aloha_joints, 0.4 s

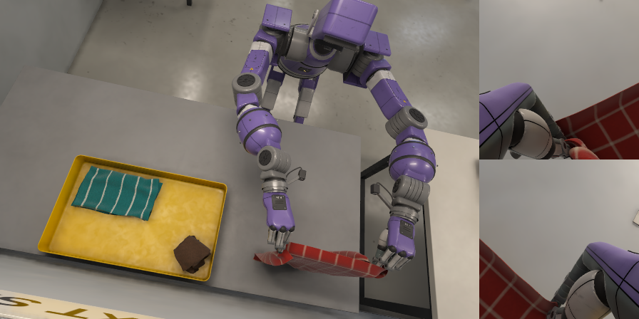R joints 134 12 -74 41 42 -27 37, 857 -67 1165, 76 15 -64, 62 13 77, 0, tips 14 34 125, 18 46 124, 6 45 63, -10 43 56. L joints 136 26 -78 43 73 -22 11, 851 180 1168, 74 -18 -64, -63 15 -77, 0, tips 16 -41 126, 17 -53 126, 7 -45 63, -10 -43 55. Torso joints 293. Base. Camera 939 -240 1882, -38 4 -93, -20 97 12
[2.378, 0.448, -1.369, 0.757, 1.282, -0.388, 0.193, 0.00, 0.016, -0.041, 0.126, 0.017, -0.053, 0.126, 0.007, -0.045, 0.063, -0.010, -0.043, 0.055, 2.344, 0.214, -1.285, 0.715, 0.738, -0.477, 0.649, 0.00, 0.014, 0.034, 0.125, 0.018, 0.046, 0.124, 0.006, 0.045, 0.063, -0.010, 0.043, 0.056, 0.293, 0.000, 0.000, 0.000]

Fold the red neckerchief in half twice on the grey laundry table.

[2.391, 0.495, -1.379, 0.843, 1.220, -0.420, 0.280, 0.00, 0.018, -0.070, 0.113, 0.022, -0.024, 0.112, 0.007, -0.045, 0.063, -0.010, -0.042, 0.056, 2.349, 0.250, -1.279, 0.804, 0.710, -0.549, 0.691, 0.00, 0.018, 0.060, 0.115, 0.022, 0.024, 0.112, 0.006, 0.045, 0.063, -0.010, 0.043, 0.056, 0.293, 0.000, 0.000, 0.000]
